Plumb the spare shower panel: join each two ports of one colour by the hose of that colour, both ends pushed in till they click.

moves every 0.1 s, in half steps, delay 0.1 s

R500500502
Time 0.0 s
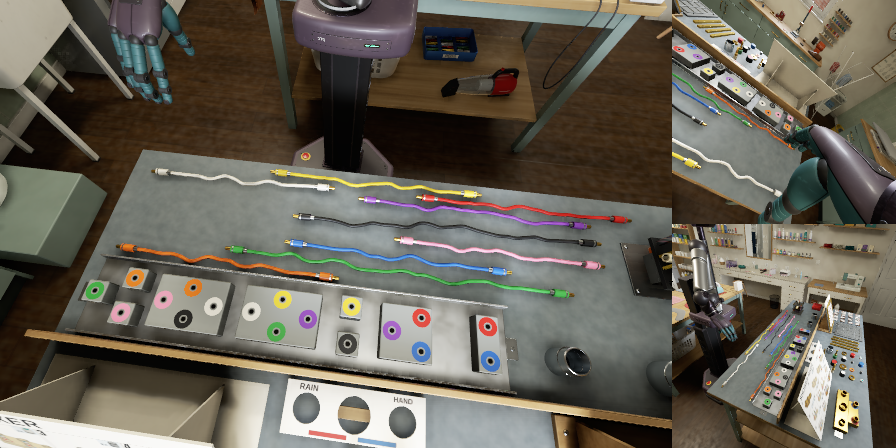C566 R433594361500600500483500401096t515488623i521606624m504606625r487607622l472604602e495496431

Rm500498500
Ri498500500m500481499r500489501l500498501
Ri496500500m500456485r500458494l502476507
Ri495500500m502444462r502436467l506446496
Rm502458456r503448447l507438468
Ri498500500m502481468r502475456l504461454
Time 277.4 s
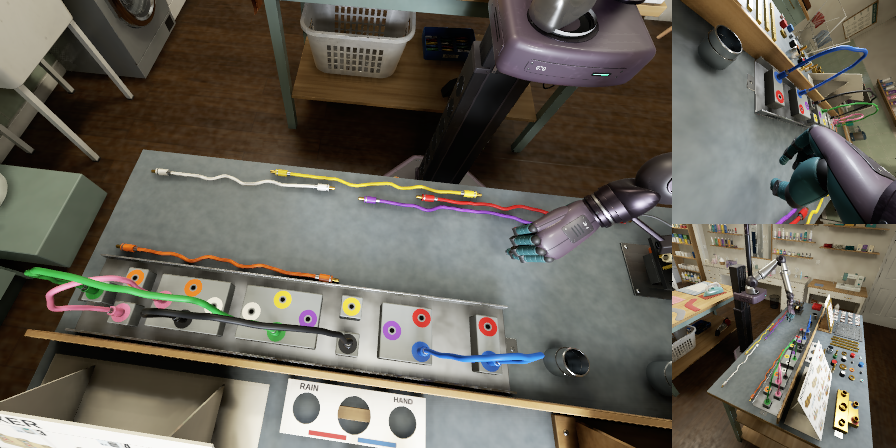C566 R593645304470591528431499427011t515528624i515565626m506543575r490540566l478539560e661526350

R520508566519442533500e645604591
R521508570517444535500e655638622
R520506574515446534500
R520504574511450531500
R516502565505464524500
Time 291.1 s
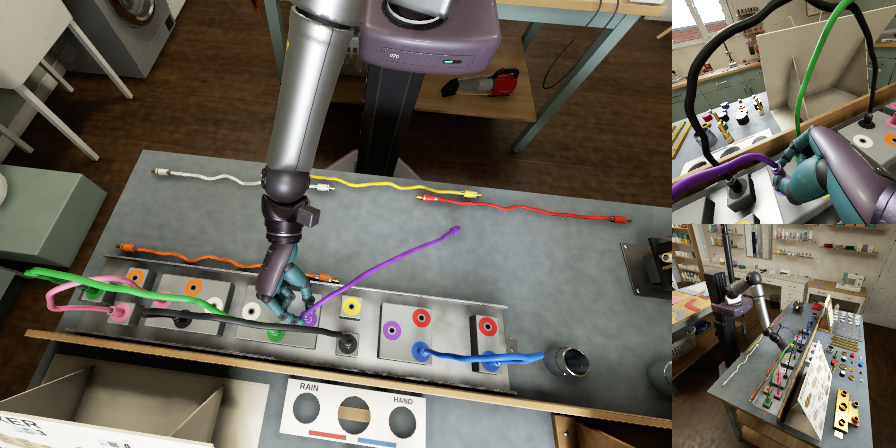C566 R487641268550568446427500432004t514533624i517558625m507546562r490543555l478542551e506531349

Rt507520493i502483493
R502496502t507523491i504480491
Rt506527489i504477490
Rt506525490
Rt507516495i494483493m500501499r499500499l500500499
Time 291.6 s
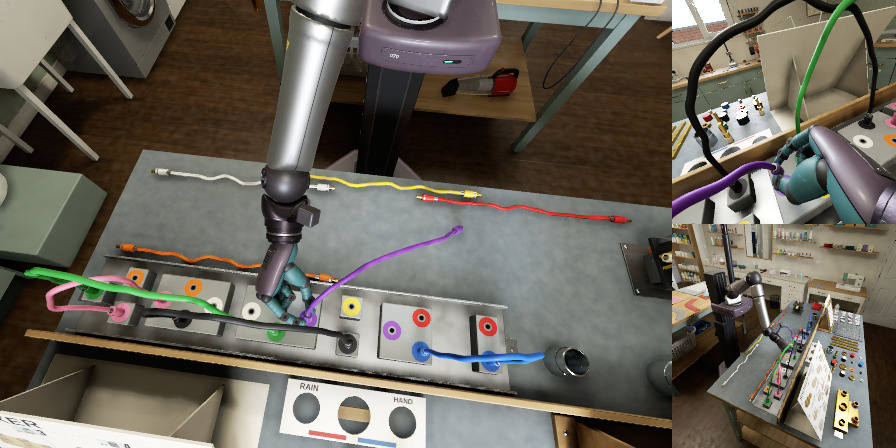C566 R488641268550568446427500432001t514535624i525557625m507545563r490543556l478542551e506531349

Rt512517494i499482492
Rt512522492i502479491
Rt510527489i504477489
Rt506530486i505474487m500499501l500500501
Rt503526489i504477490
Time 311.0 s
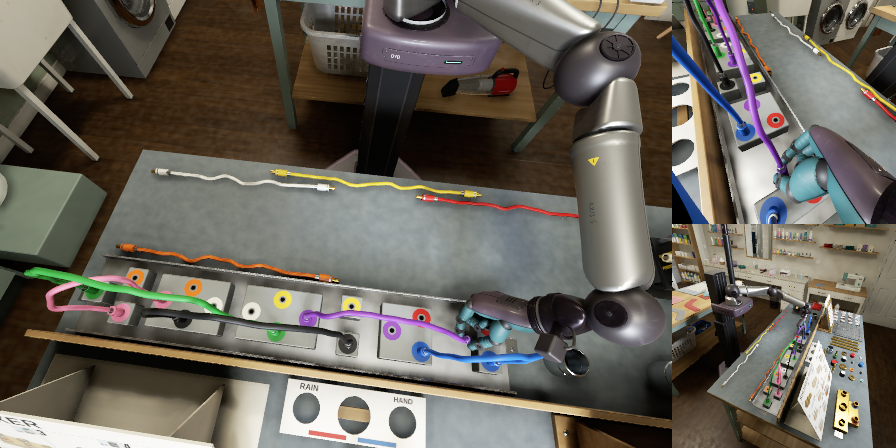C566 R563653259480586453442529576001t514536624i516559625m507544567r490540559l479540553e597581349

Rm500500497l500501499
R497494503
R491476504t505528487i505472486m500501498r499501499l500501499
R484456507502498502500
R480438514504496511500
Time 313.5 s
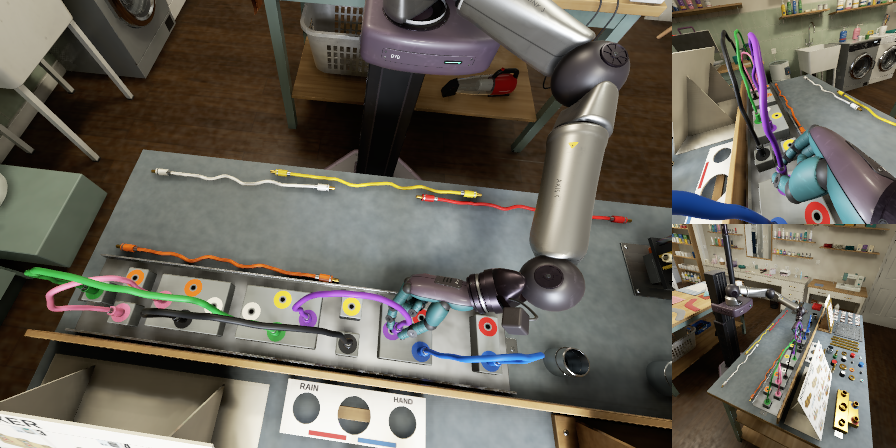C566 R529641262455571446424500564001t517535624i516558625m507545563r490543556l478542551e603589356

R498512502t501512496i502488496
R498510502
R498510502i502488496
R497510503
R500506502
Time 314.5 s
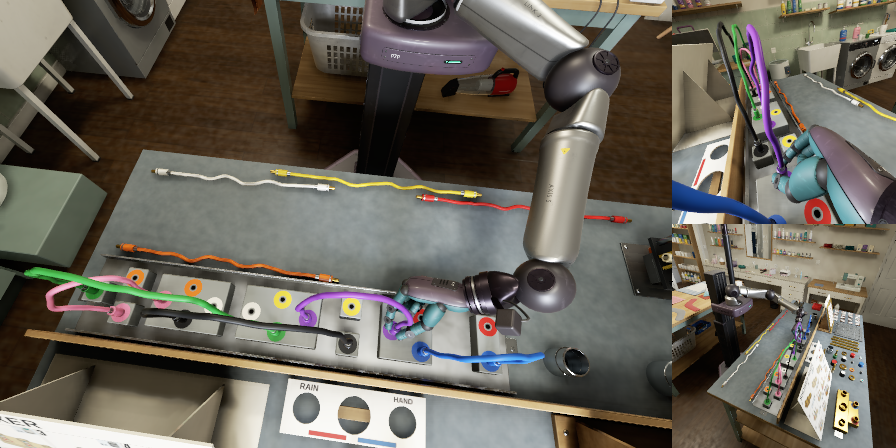C566 R529644262455571446424500564002t517535624i516559625m507545563r490543556l478542551e602592356

Rt502526489i505475488
R500506500t502527488i505474488
R500510500
R500512500
R500516500
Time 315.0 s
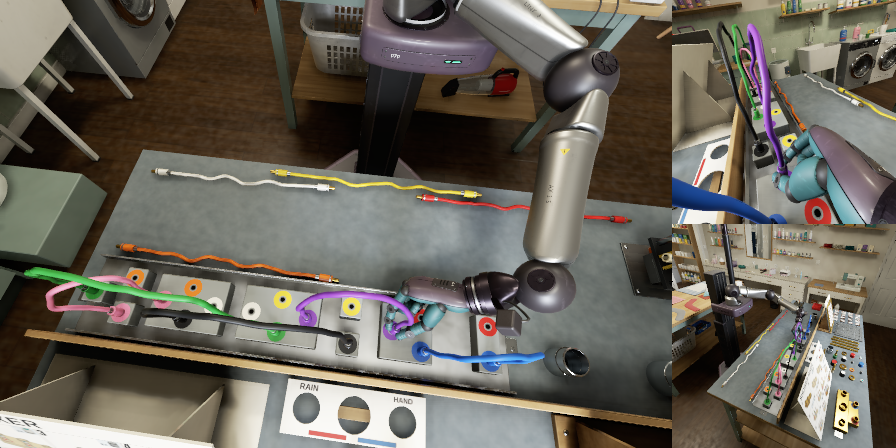C566 R529644262454571446423500564000t517536624i516558625m507545563r490543556l478542551e602593356

hold
hold
hold
R500502500t500524490
R500490500
R500482500
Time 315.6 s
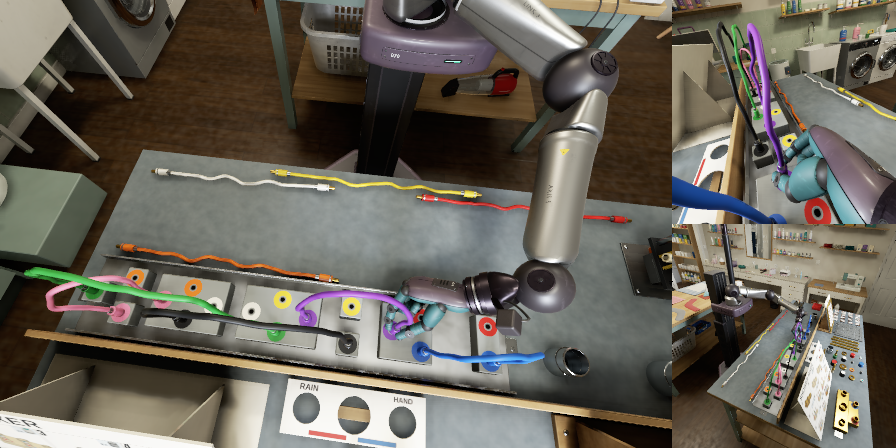C566 R529644262454571446424500564000t517536624i516559625m507545563r490543556l478542551e602593356

R500476500t501524490i504475488
R497478503t502521492i504478491
Rt501513496i502486495
Rt501510497i502489496
R500498502i502489496
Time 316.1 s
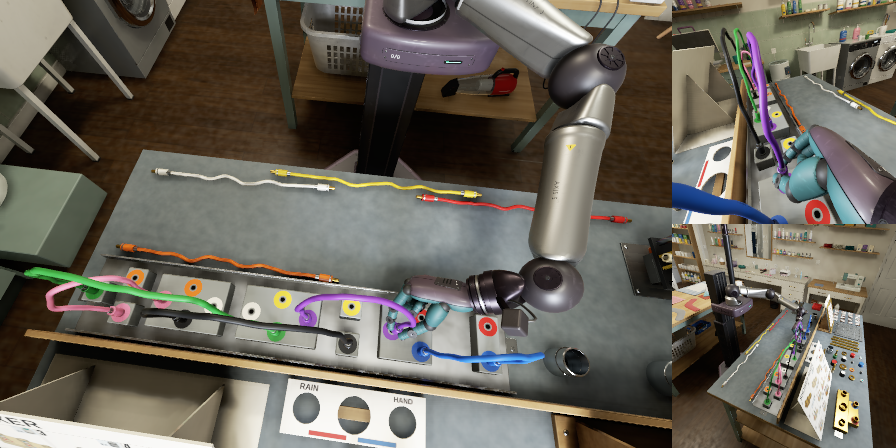C566 R529641262455571446423500564002t515535624i516558625m507545563r490543556l478542551e603590356

hold
hold
R497502505
R494506507
R494510507
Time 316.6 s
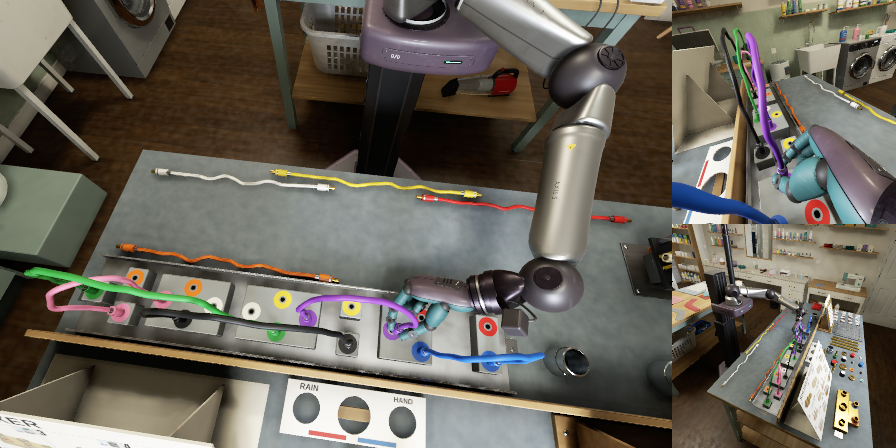C566 R529641262455571446424500564002t515535624i516558625m507545563r490543556l478542551e603590356

R497510503
R500510502
R500510502
R497508503
R497506503
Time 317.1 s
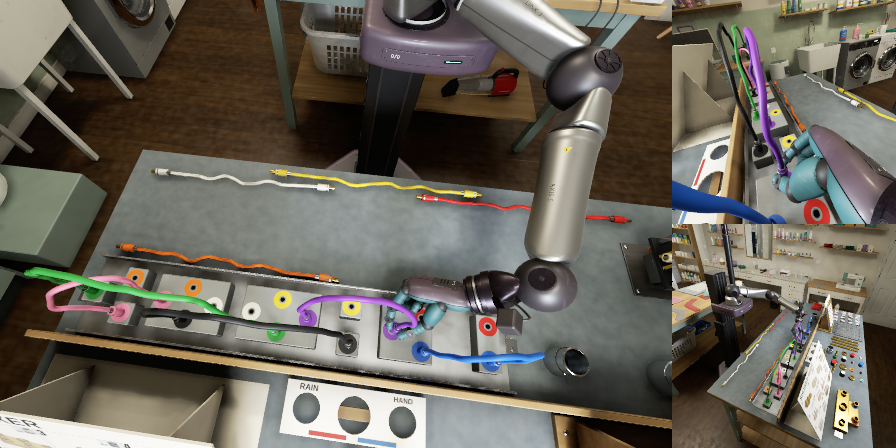C566 R529644263455571446424500564002t515535624i516558625m507545563r490543556l478542551e603592356

hold
hold
hold
R498504500
R498508498
R498512498t501513495
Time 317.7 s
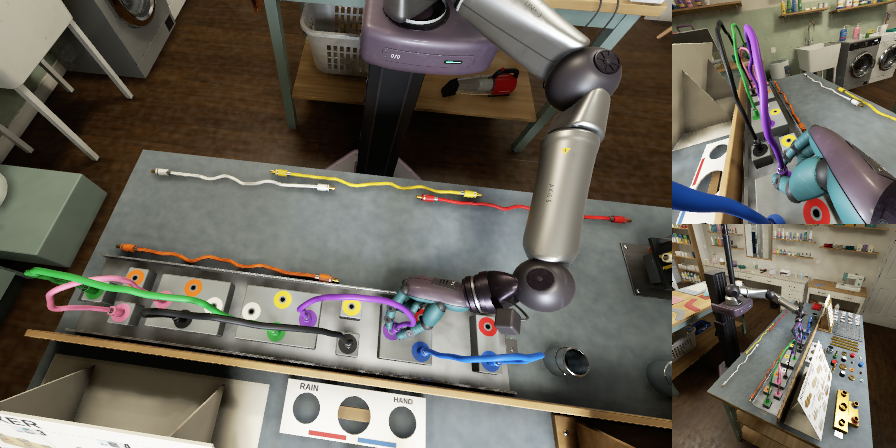C566 R529645263455571446423500564002t516535624i516558625m507545563r490543556l478542551e603592356

R498514500t501516494i502486495
Rt501519493i502484494
Rt501520493i503482493
R500508502t502522491i504479491
Rt502524490i504477490
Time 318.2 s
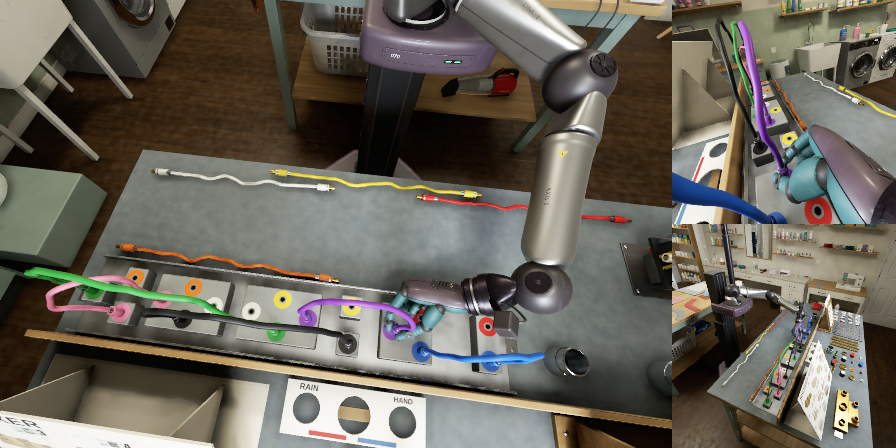C566 R529646262454571446424500564001t516535624i516558625m507545563r490543556l478542551e602593355

hold
Rt502528488i504473487
R498506502t503534482i505467481
R498508502t504535481i505466480
R498512502t504535481i506465480
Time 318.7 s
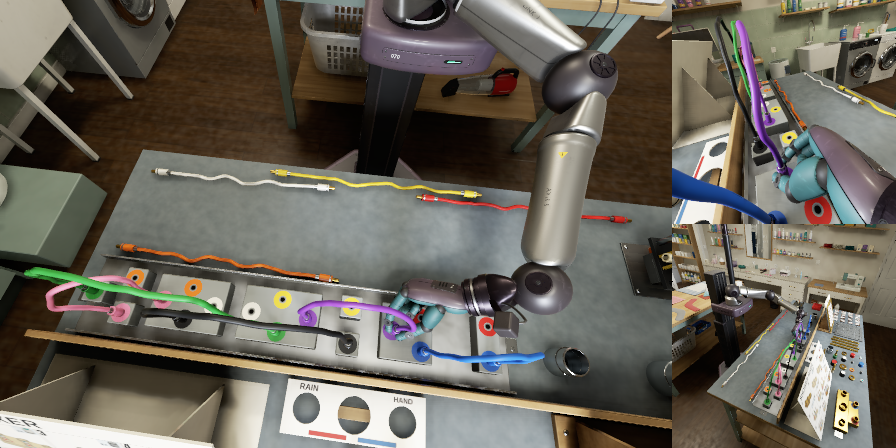C566 R529646262454571446424500564000t516536624i518558625m507545563r490543556l478542551e602593355

R500514502t504534482
Rt501528485i505472484
Rt501527485
Ri506472483
Rt501528484i506471482
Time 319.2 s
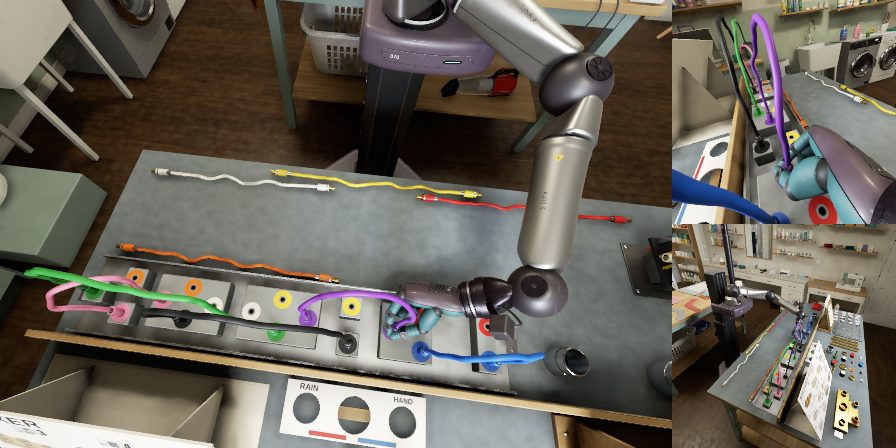C566 R528647261454571446423500564000t520544621i517552623m507545563r490543556l478542551e601594355

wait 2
R503502505
R500500502t500522489i505477488
R498498500t500508497i502492497
R496496499t500499500i500501500
Rt500497500i500503500
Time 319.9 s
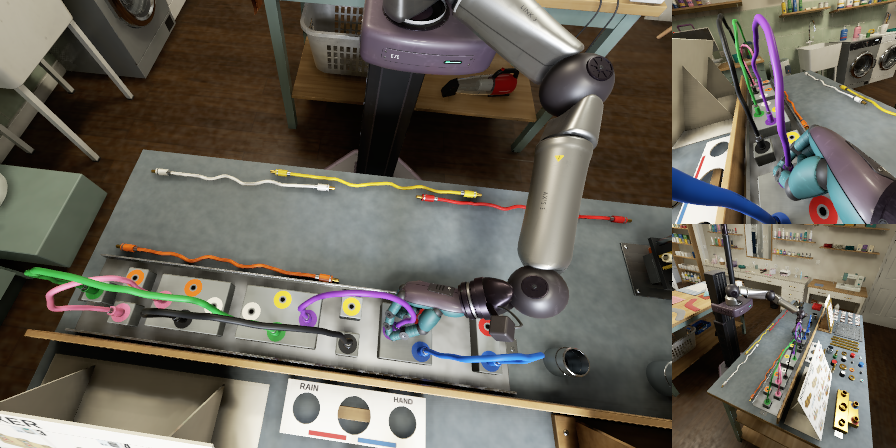C566 R528647261455571446423500564000t520543622i517553624m507545563r490543556l478542551e601593354

R498496502t500495500i499504500
R501488506t498491502i499507501m500499505r500498504l501498503
R504482511t497490502i499507501m500499504r500499503l500499503
R507476516500500498500t496492502i498506501m500499507r500498507l500499504
R507476516502500498500t497495501i499504500m499500504r500499504l500499502
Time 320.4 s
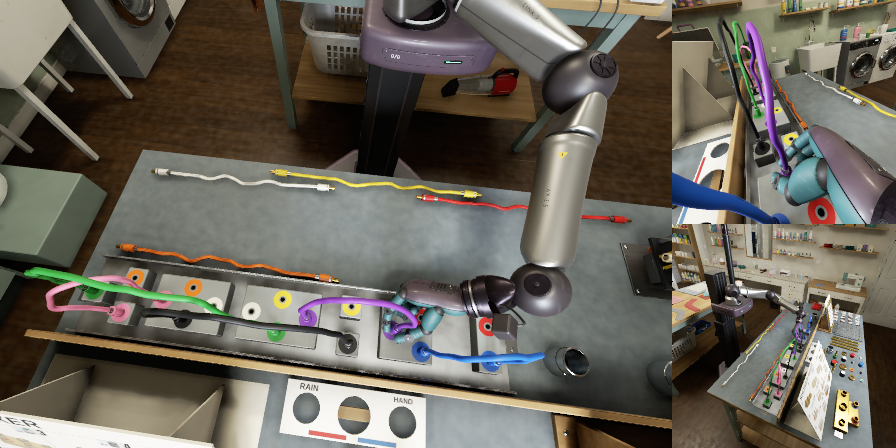C566 R529645262455571446423500564004t518533623i516561625m507544567r490542559l478541554e601592355

R504482511t498497501m499501504r500500504l501498504
R500490508i500501500m500500502r500500502
Rm500500502r500500502l501499504
Rm500500502r500500502l500500502
R500498502m500500502r500500502
Rt500505500i500496500m500499503r500499502
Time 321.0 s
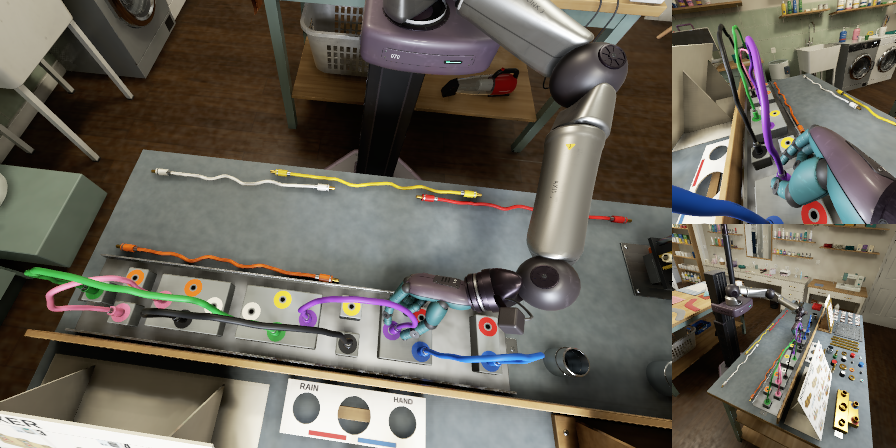C566 R529642263455572447423500564010t515529624i515564625m506544572r490541565l479539559e603590356

R502498502r500499501
R503500505t499505500i500496500m500500501
Rt499505500i500496500
Rt500505500i501496500
Rt500500499i501496500
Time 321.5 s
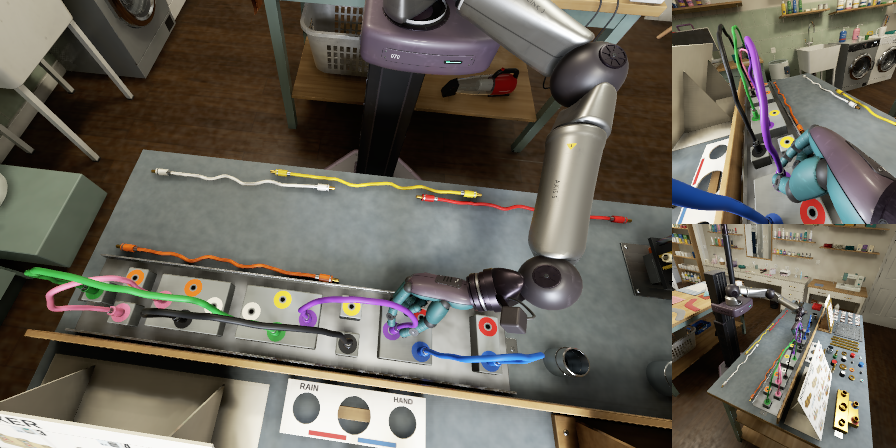C566 R530643263455572447423500564002t515535625i516559625m506544574r490540566l478539559e604590356

Rt500502499i500499500
Rt501516495i502486495m500500498r500500498l500500499
Rt503531488i505473487m500500497r500500497l501500497
R496500499t505539480i508465479m500500497
R494502499m500500497r500500497l501501497
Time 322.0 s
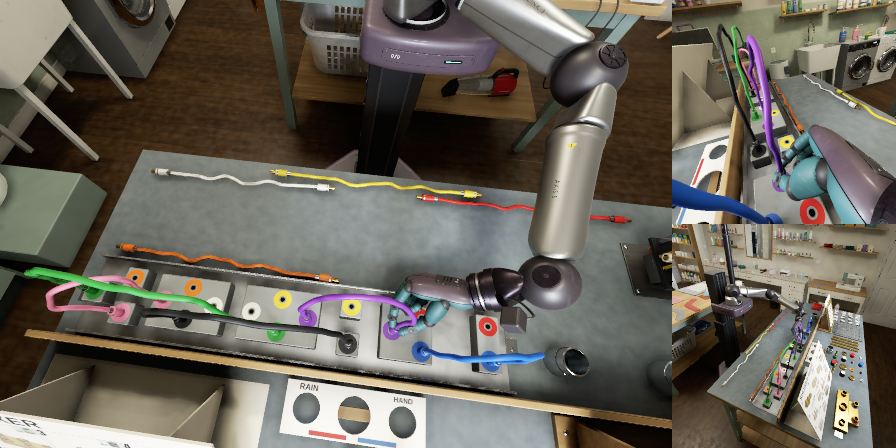C566 R530643264455572447423500564000t515538624i516557625m506544572r490540564l479539557e604590357

R494508499i508465479m500500497r500500497l501501497
R498516500m500500497
R498522502m500500497r500500497l500500498
R500526502m500500497l500500498
R498530502e494522501
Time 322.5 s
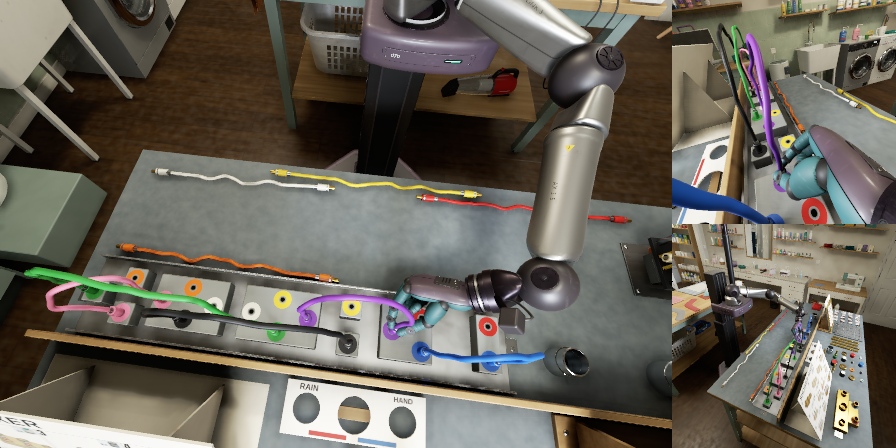C566 R530643263455571447424500564000t516539624i516557625m507544568r490540560l479540554e603591356

R498534502i507464479m500500497r500501497l500501498
R498538502
R498538502
Rm500501498r499501499l500501499
hold
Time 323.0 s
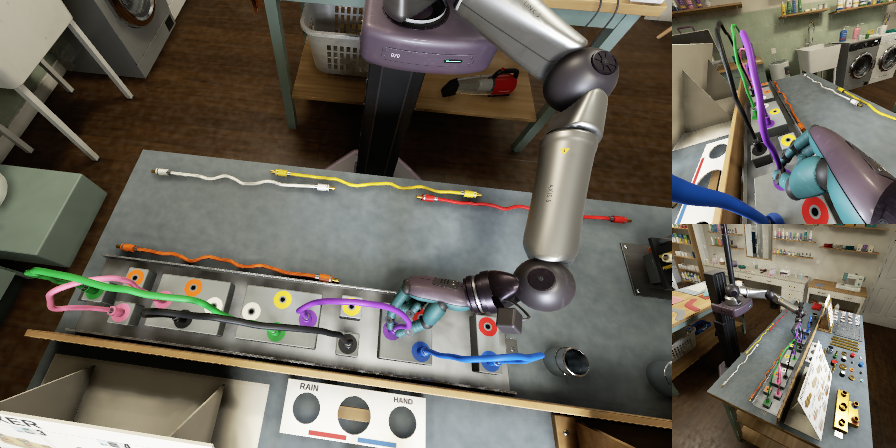C566 R530645263454571446423499564000t517539624i518557625m507544564r490541557l479541551e602593356

hold
R498516502t503536480r500502499
R498502500r500501499
R498492500t501525488i503474487m500499502r500500501l500499501
R498488500t499504497i500494496m500500504r500499504l501498506
R500488502t498488500i498509500m500499510r500497507l501498505
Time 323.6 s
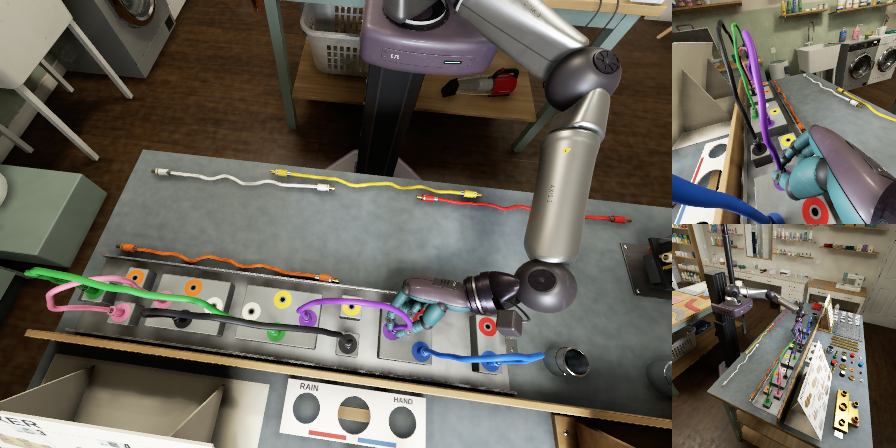C566 R530644263455572447424500565000t517539624i517558625m507545564r490542557l478541551e602592356

R501486506t498486501i498511500r500498508l500499504
R513484524t499485501i498511500
R522484546500498498500t500493501i499506501r500501503l500500502
R514484573508486494500t500499500i500501500m500500501r500500502
R495484593517472488500r500500501e564450568
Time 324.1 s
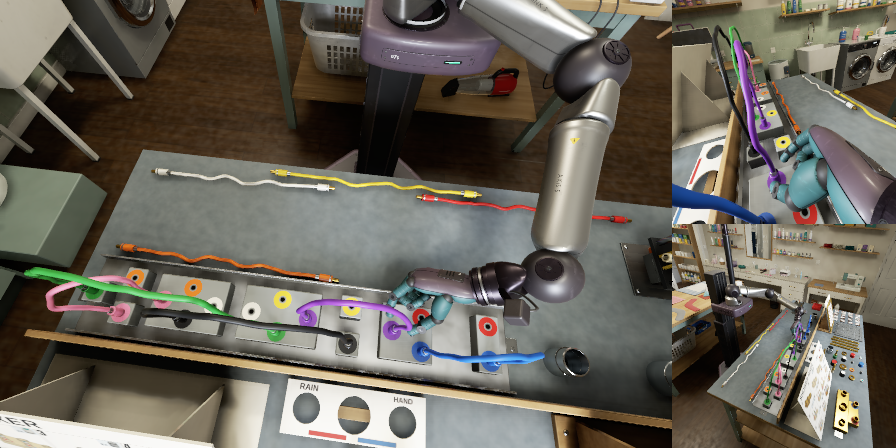C566 R532642267456572447423500564018t515524624i515570625m507544573r490540565l478539557e606590359

R467488599526458483500l500500502
R448494593533450481500
R437500580537446484500
R436502572538446486500t500503500i500497500l501500501
R438502564542444489500t501509498i501492498r500500499l501500500
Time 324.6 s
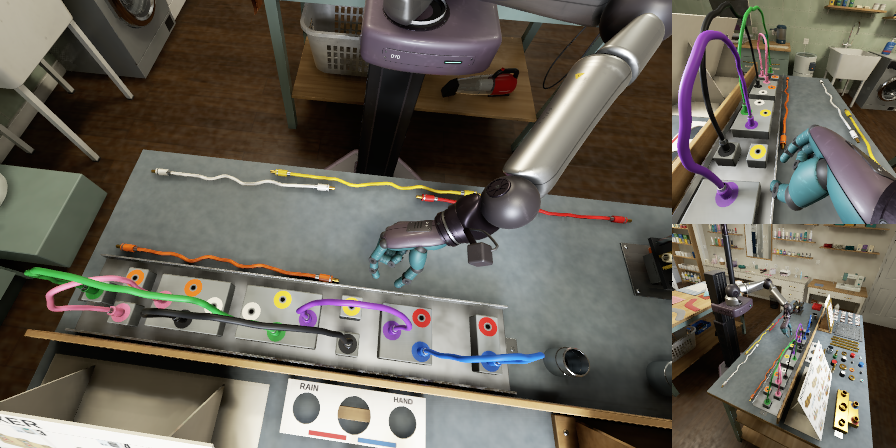C566 R525641286483587454406500535016t515525624i515569625m507544574r490540566l478539559e615572367

R441502560543444493500t500502500i500497500r500501500
R444502557542444497500t501511497i501490497m500500499r500500499l500500499
R447504553541444499500t500497501i500503501m499500501r500500501l500500501
R449504552543444502500t501511497i501490497m500500499r500500499l500500499
R450504550542444506500t499494502i499505502m500500501r500500501l500500501
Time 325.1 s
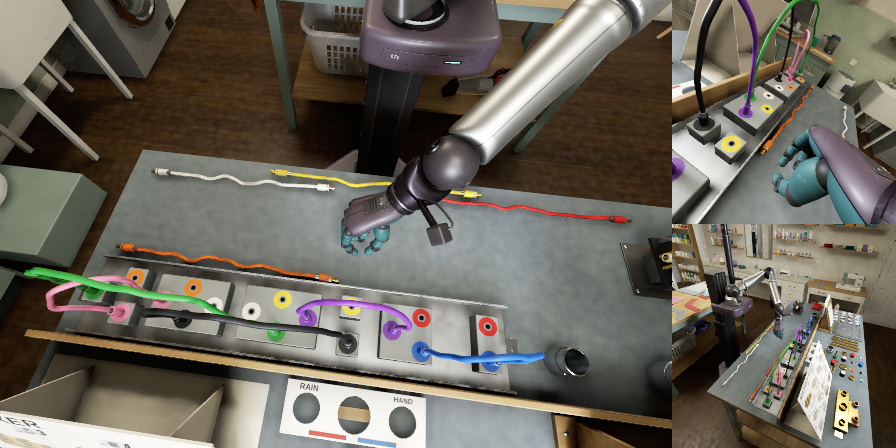C566 R513642299501598480400499493005t516533623i516562624m506544574r490540566l479539559e600543358

R451504550541444509500
R453502551538444513500i499507502
R455504551538446515500
R455504551537446519500r500500499
R455506551536446523500
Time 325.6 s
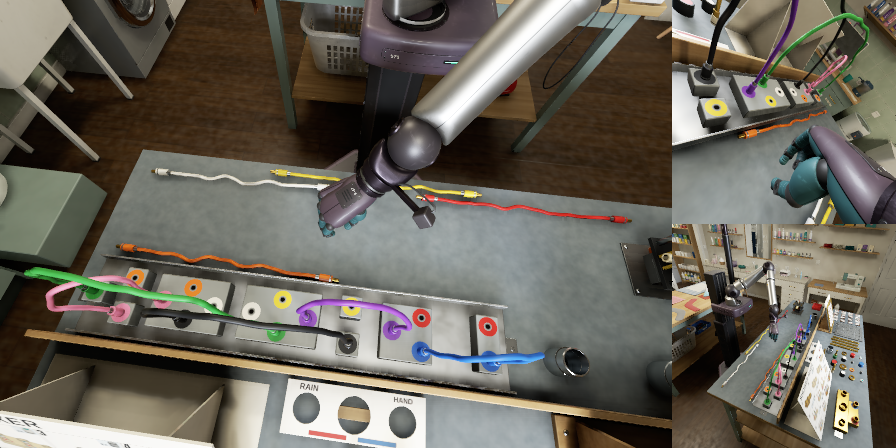C566 R503643311494599510412499453011t515528625i515565625m507544574r490540567l479539560e583529353

R455506553533444524500
R456508556531444528500
R456508558528444529500
R455508562525446533500
R452508565523446534500
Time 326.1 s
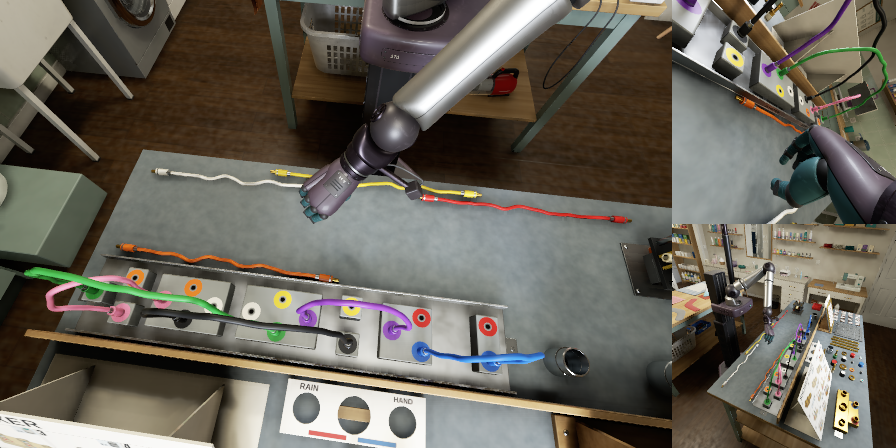C566 R492644323467591525439499421011t515528625i515565625m507544574r490540566l479539560e579529351

R447510570520446537500
R444510573516446539500
R442510575512448538500
R444510575511452533500
R450508566507464524500
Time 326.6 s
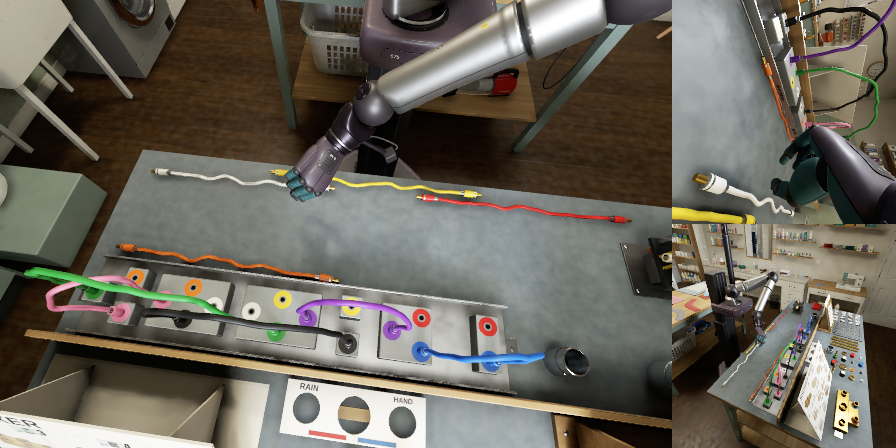C566 R479646337435574516475499403011t515528625i515565625m507544574r490540566l478539560e583547344

R459506554505476515500
R474502533
hold
hold
hold
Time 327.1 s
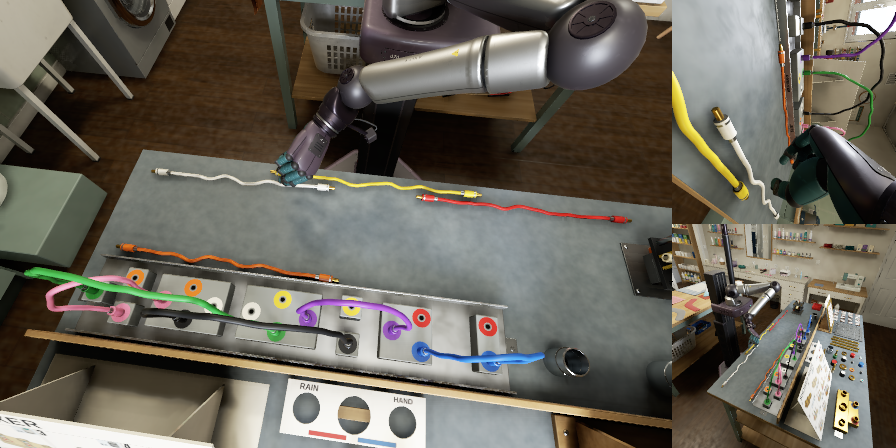C566 R473647346426567508489500401011t515528625i515565625m507544574r490540566l478539560e579564338

hold
B500494500
B500483500
R495502503 B500470500
B499459499
B499450499
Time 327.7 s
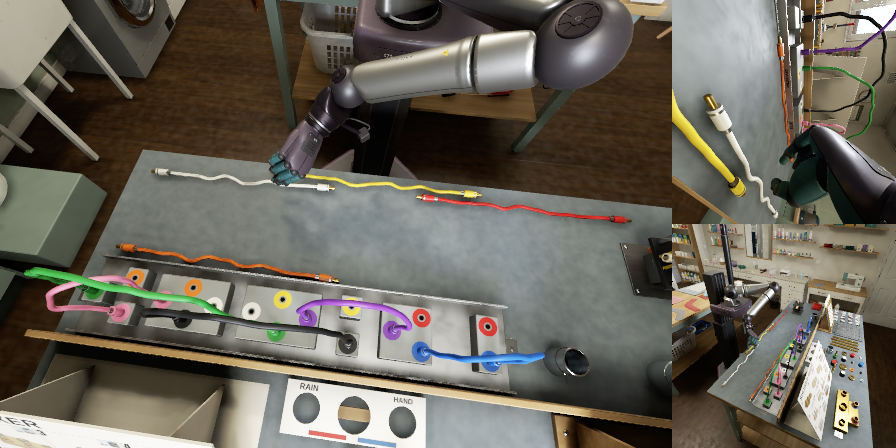C566 R467647346426567508489500401011t515528625i515565625m507544574r490540566l478539560e572564338

B499443499
B500439499
B499436499
B499435499
B499437499
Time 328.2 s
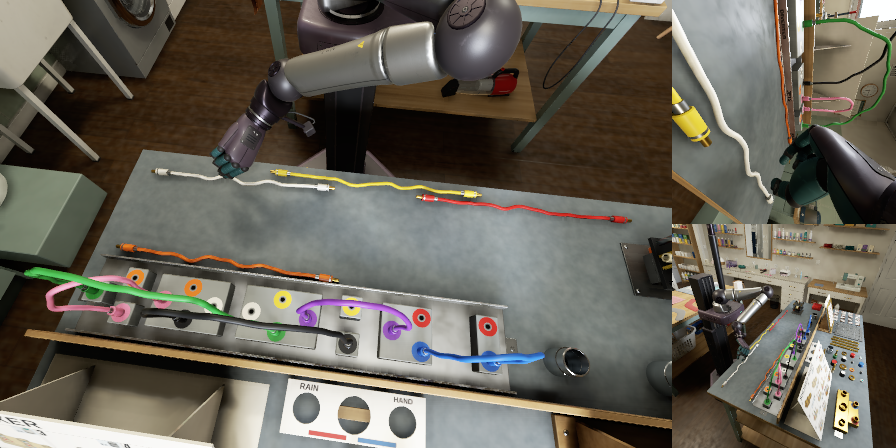C566 R435647351426567509488500401011t515528625i515565625m507544574r490540566l479539560e541564342

B500441499
B500447499
B499456499
B499466500
B500477500
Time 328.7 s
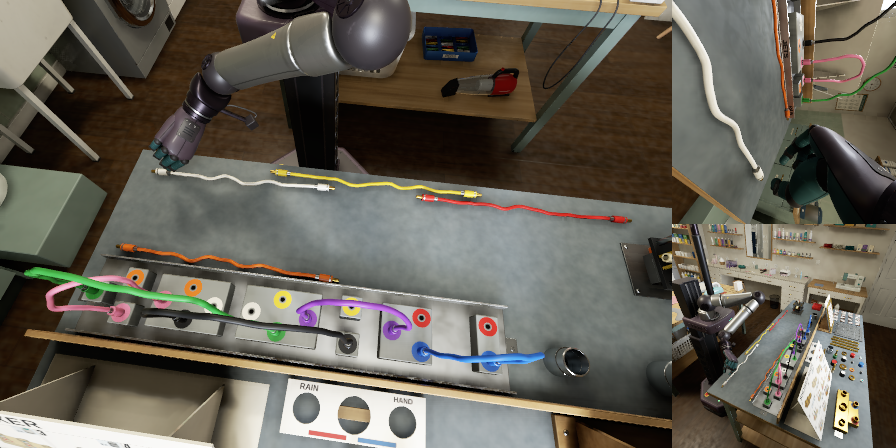C566 R404647355427567509488500401011t515528625i515565625m507544574r490540566l478539560e510564346

B500489500
hold
hold
hold
hold
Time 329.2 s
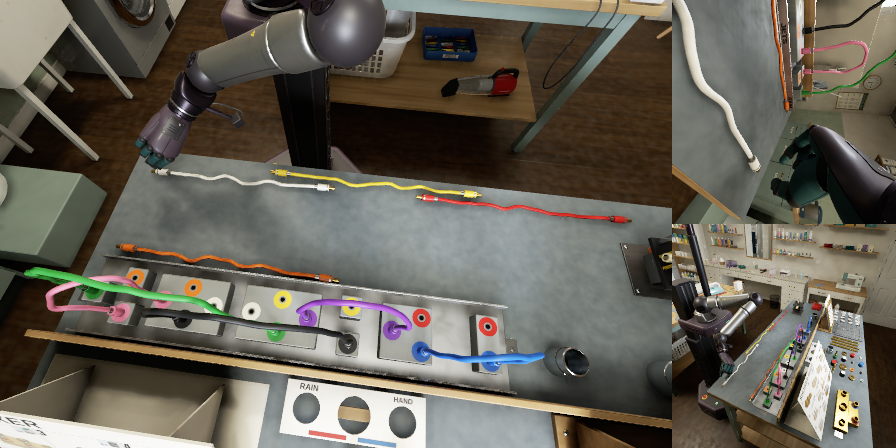C566 R399647356426567509488500401011t515528625i515565625m507544574r490540566l478539560e504564347

hold
R494516501496500501500
R492536500493500503500
R488556499489498502500
R490562500489498502500
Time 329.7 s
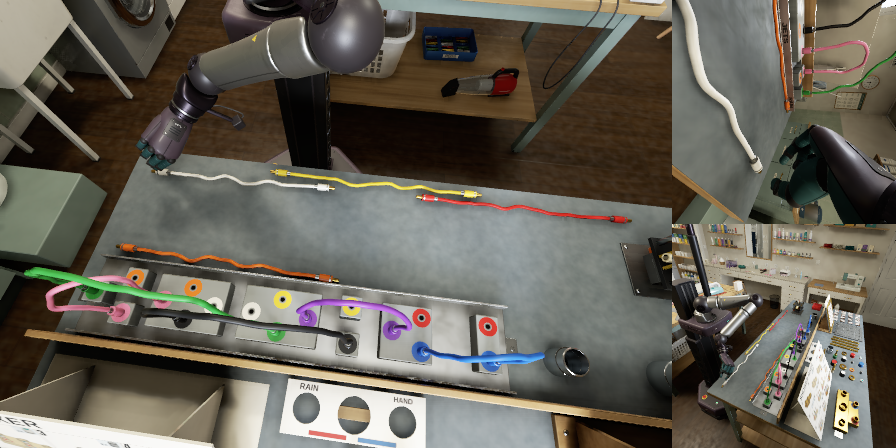C566 R398649356426567508488499401011t515528625i515565625m507544574r490540566l478539560e504568347

R492556500491498502500
R496542501
R498524502
hold
hold
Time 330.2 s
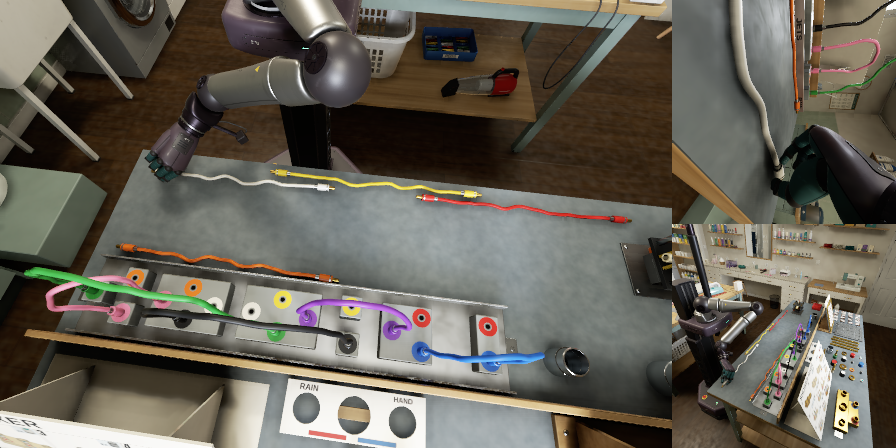C566 R397660355425566504489493401011t515528625i515565625m507544574r490540566l479539560e501580345

hold
Rt501506500i500496500
hold
Rt501506500i500496500
Rt501506500i500495500
Rt501502500i500499500
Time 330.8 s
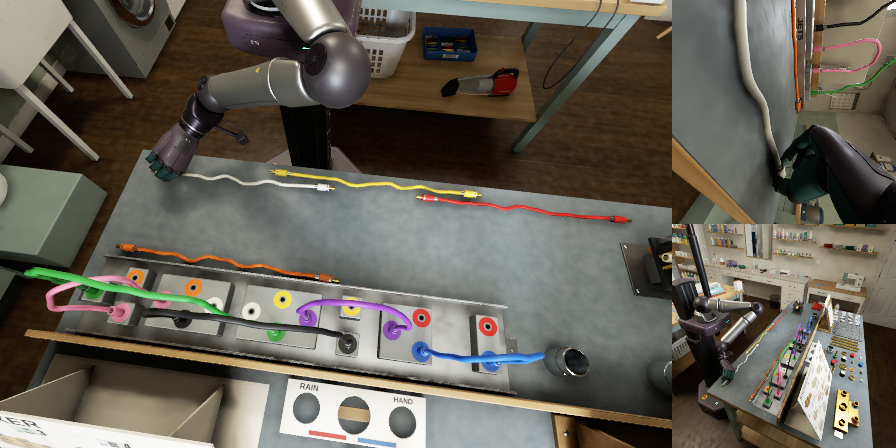C566 R397660355425566504489493401005t514533625i515562625m507544574r490540566l479539560e501580345

Rt503512496i502489496m500500499r500500499l500500499
Rt504522491i504479491m500500497r500500497l501500497
Rt503520492i503481492
Rt502513496i502487496m500500497r500500497
Rt502513496m500500497r500500497l501500497
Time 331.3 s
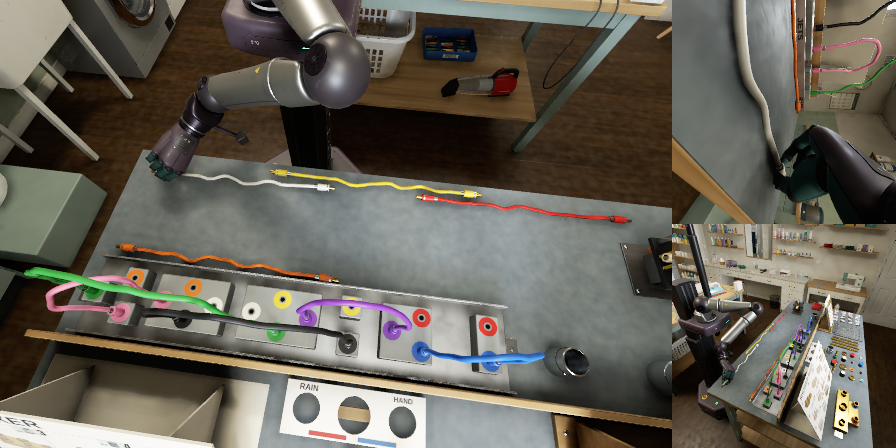C566 R396660355425566504489493401002t514535624i516560625m507544572r490540563l479539558e501581345

Rm500500497
Rm500500497r500500497
Rm500500497r500500497l500500498
hold
Rm500500497r500501498l500500498
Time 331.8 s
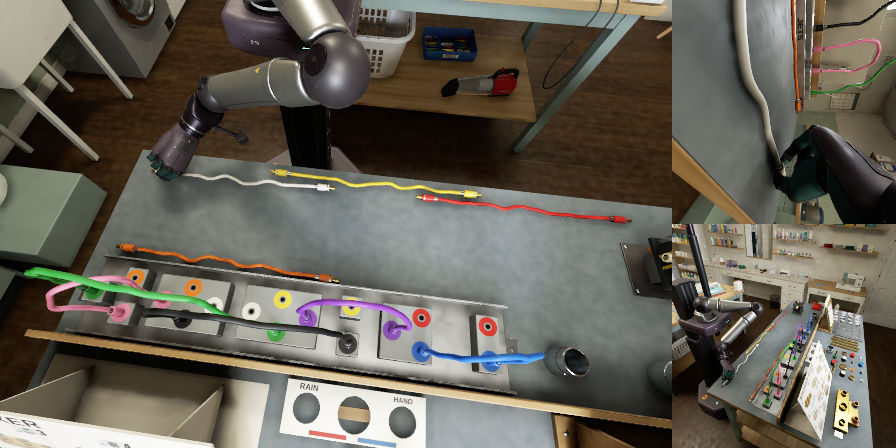C566 R397660355425566504489493401002t514535624i516560625m507544567r490540559l479539554e501581345

hold
Rm500500497r500501498l500501498
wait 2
Rm500501499r499502499l500501499
R500502502
R500502500
hold
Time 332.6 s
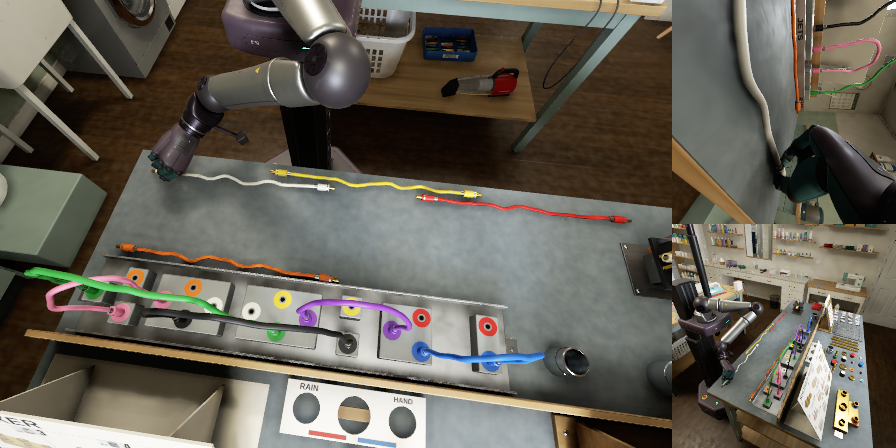C566 R397660355425566504489493401003t513535624i516560625m507545563r490542556l478541551e501581345

Rt504516494i503484494r500501500l500501500
Rt504519493i503481492
Rt505522491i504478490
R500496502t506528488i505472487
R500476500t507534483i505467482
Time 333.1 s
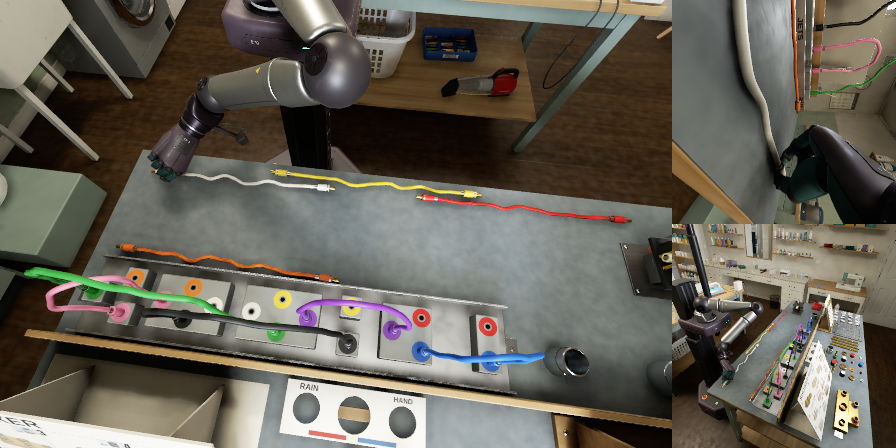C566 R396660355425566504489493401002t514536624i519560625m507545563r490543556l478542551e502580346

R499456494i502466481
R491428467t509531485i505469484
R484422437t508524490i503476489m500500499r500500499e509406506
R476434406t508516495i502483494r500501499l500500499e504412509
R471452387t508516495i502484494e496428507
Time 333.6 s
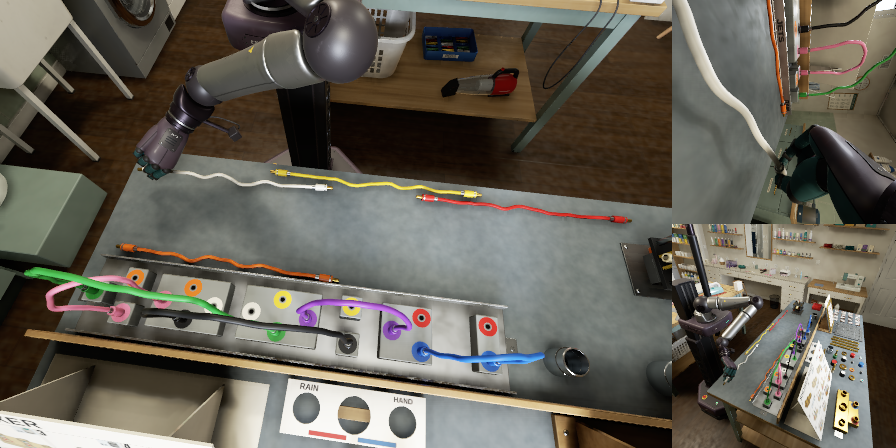C566 R395649348425566504489493401001t512536624i517560625m507545563r490543556l478542551e502569346

R469466376e491444504
R469472374498500498500t505517494l501500501
R474474381494494490500t503521492i503480492r500499501
R479476395488486481500t502524490i504477490
R492478410482478469500t502528488i505474488m500500501
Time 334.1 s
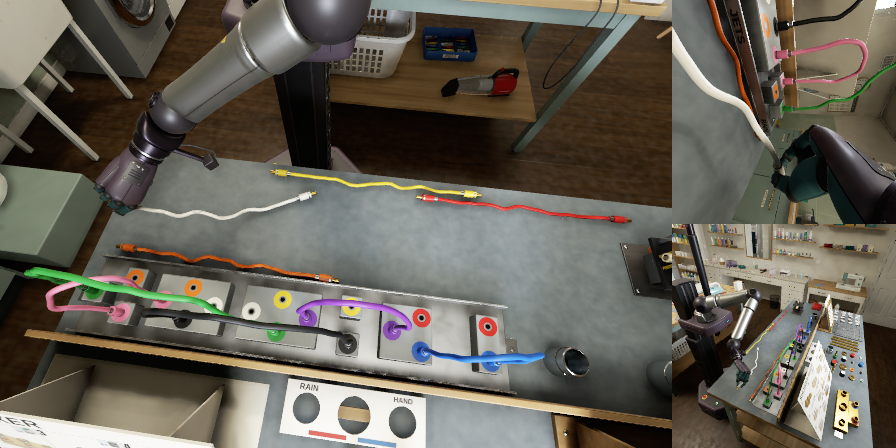C566 R390642321427569501491492401002t517535624i516560625m507545562r490543556l478542551e499555346

R505482425480474463500t503531486i506471486
R520486441479474458500t503534483i506468483e395426509
R532488452479474456500t504535482i507466482e405440513
R540492462480476454500e412452515
R543494467482478453500e419462514
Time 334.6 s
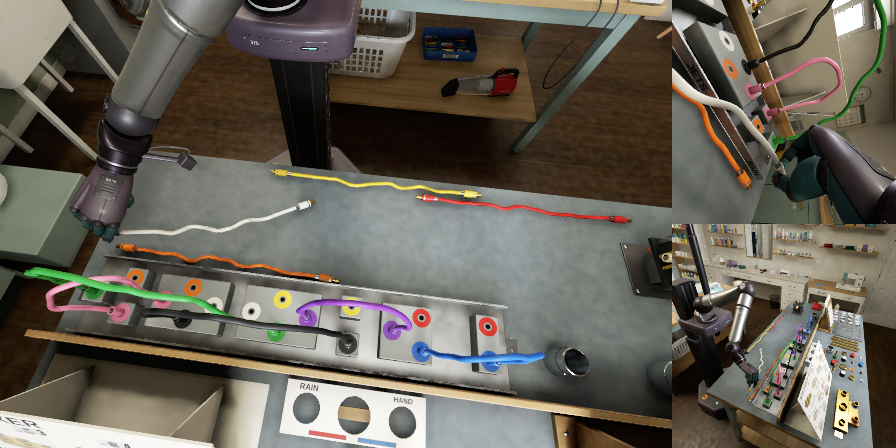C566 R393640305451584479505479402001t516536624i516560625m507545563r490543556l478542551e477539347

R542496471485484449500e425472514
R541496473487490448500
R541496473490498446500
R541498473492504447500t503532485i506469484
R541498473494510445500t502528487i505472486
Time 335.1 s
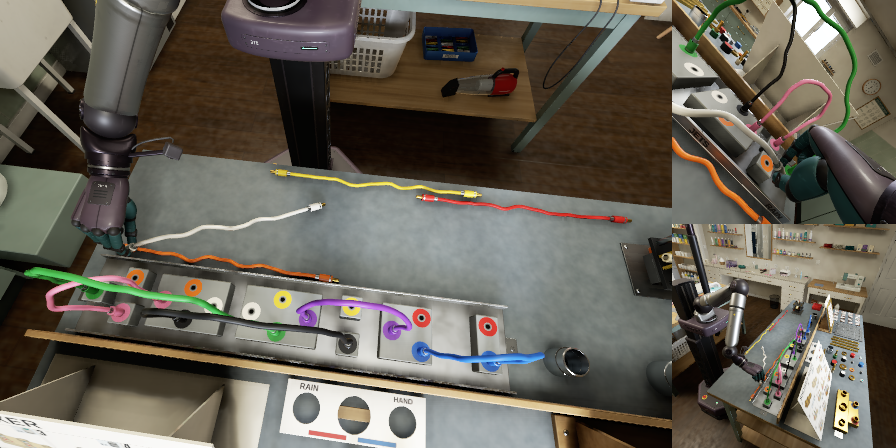C566 R404639298487594467502467406001t516536624i516560625m507545563r490543556l478542551e462532350

R541498473496514448500t501521492i504479491m500500499r500501499l500500499
R541500473500516449500t501515495i502484494
R544500471501518449500t503515495i501483494
R544500469501520449500t506516495e485498505
R546498470503520449500e487500503
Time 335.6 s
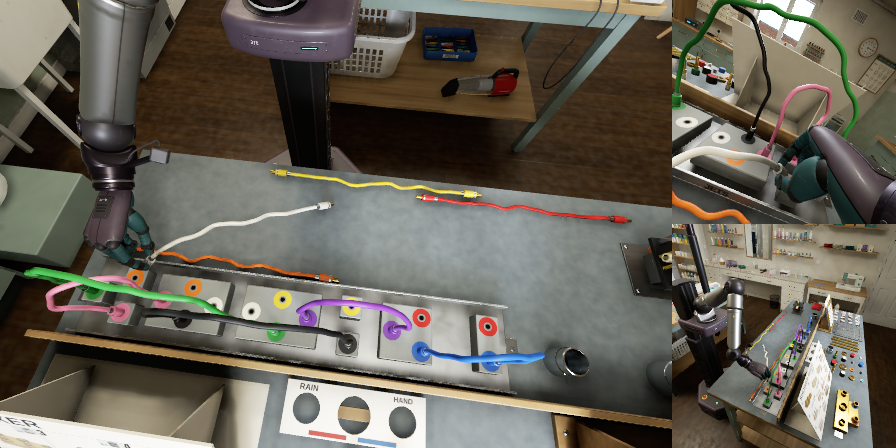C566 R414639291520592465479470407002t511535624i516560625m507545562r490544555l478542550e454530352

R546500468505520450500e489502502
R549500466507520450500t506518493i502485494m500500501r499499500l500500501
R553500465507522450500
R560502462509520451500
R568502456510518457500
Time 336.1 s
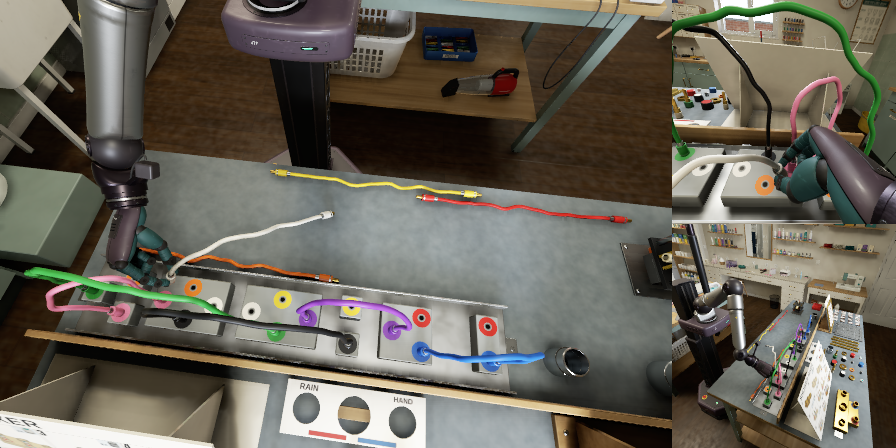C566 R426639283547581464456486411002t512534624i516559625m507545562r489543556l478542551e452530353

R572504453508516465500
R567508458505510477500t505518494
R555512467
R533510481
hold
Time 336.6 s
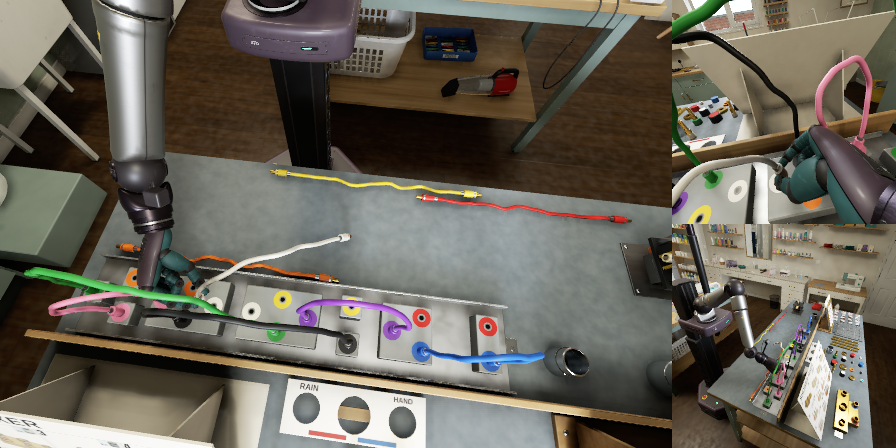C566 R440641274559572463447500415002t512534624i516559625m507545563r489543556l477542551e453531352

hold
hold
hold
hold
hold
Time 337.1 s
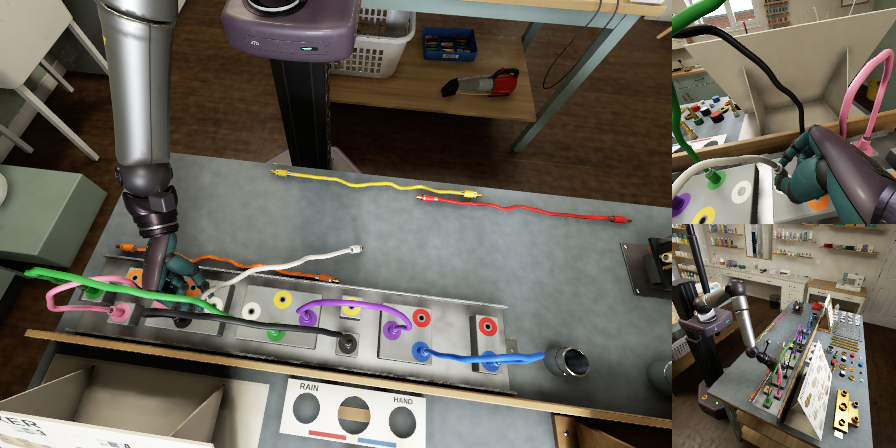C566 R442641274559572463447500415002t512534624i516559625m507545563r489543556l477542551e454532351

hold
hold
hold
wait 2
R503500505497500495500
R505504505495500493500
